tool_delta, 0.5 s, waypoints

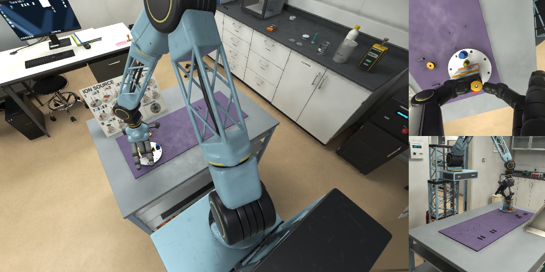R -303 788 533, 1 100 0, 22 0 -98, 22, tips 0 -24 157, 30 119 162, 0 22 160, -30 124 157. Base. Camera 913, 0 80 61, 100 0 0

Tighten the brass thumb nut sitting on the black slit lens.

R499500500500500558480t500513494i500497501m500479489r500493506 B500500500
